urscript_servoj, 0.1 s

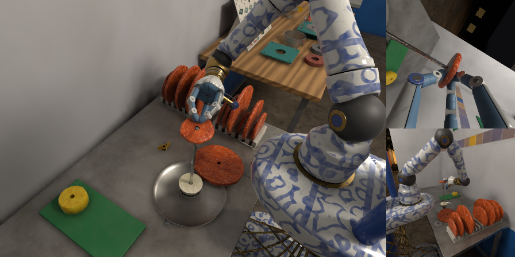R joints 42 46 32 116 45 78 -147, 385 129 322, -27 95 -16, -3 16 99, 5, tips 0 -18 146, 5 4 145, -5 4 145. Torso joints 591. Base. Camera 173 558 767, 33 -62 -71, -85 -53 7
servoj([0.7298, 0.7964, 0.5570, 2.0266, 0.7889, 1.3667, -2.5693])
rq_move(247)
set_thumb([0.000, -0.018, 0.146])
set_index([0.005, 0.004, 0.145])
set_middle([-0.005, 0.004, 0.145])
set_torso([0.591])
set_base([0.000, 0.000, 0.0000])

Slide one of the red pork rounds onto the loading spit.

servoj([0.7091, 0.7626, 0.5346, 2.0333, 0.7909, 1.3559, -2.5688])
rq_move(235)
set_thumb([0.000, 0.001, 0.136])
set_index([-0.017, -0.010, 0.127])
set_middle([0.017, -0.010, 0.127])
set_torso([0.590])
